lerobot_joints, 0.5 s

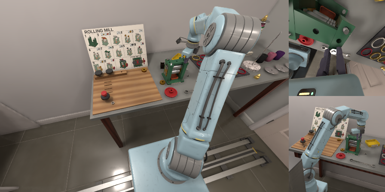R joints 34 28 11 82 -29 83 95, 543 -247 160, 0 0 -100, 62 -78 1, 16. Torso joints 375. Base. Camera 14 166 557, 61 -16 -78, -25 -97 0
{"j1.pos": 34.3, "j2.pos": 28.3, "j3.pos": 11.1, "j4.pos": 82.1, "j5.pos": -29.5, "j6.pos": 82.8, "j7.pos": 95.2, "grip.pos": 22, "t1.pos": 375.1, "forward.pos": 0.0, "left.pos": 0.0, "turn_left.pos": 0.0}

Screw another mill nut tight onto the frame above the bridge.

{"j1.pos": 26.3, "j2.pos": 26.9, "j3.pos": -2.1, "j4.pos": 84.0, "j5.pos": -22.2, "j6.pos": 81.1, "j7.pos": 151.4, "grip.pos": 0, "t1.pos": 375.9, "forward.pos": 0.0, "left.pos": 0.0, "turn_left.pos": 0.0}
